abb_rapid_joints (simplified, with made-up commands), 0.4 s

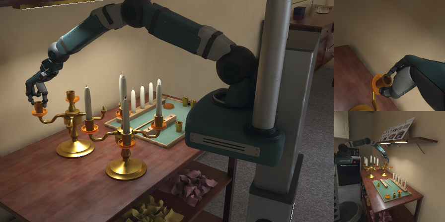R joints -1 61 62 20 0, 805 32 974, 0 0 -100, 100 3 0, 23, tips 15 20 125, 15 73 125, 6 43 74. Torso joints 735. Base. Camera -178 981 1503, 38 -83 -40, -90 -43 2
MoveAbsJ [-1.3,61.5,62.0,19.7,-0.3], v10, fine, tool0;
g_MoveTo 23.2;
Set_thumb [15.0,20.2,124.5];
Set_index [15.4,73.3,125.2];
Set_middle [6.0,43.4,73.6];
Set_torso [734.7];
Set_base [0.0,0.0,0.0];

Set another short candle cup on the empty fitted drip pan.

MoveAbsJ [-1.1,58.8,62.8,21.4,-0.2], v80, fine, tool0;
g_MoveTo 23.7;
Set_thumb [15.2,20.1,124.5];
Set_index [15.3,73.6,125.2];
Set_middle [5.8,43.4,73.9];
